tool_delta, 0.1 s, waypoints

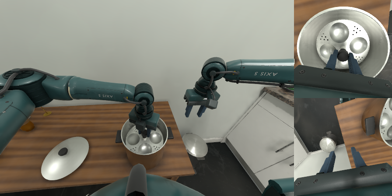R 208 328 302, -1 100 1, -100 -1 -3, 46. L -11 393 251, 0 100 0, 93 0 -37, 30. Base. Camera 550, 0 62 79, 100 0 0

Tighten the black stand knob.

R500500499501500500500 L499500500499500535472 B500500500
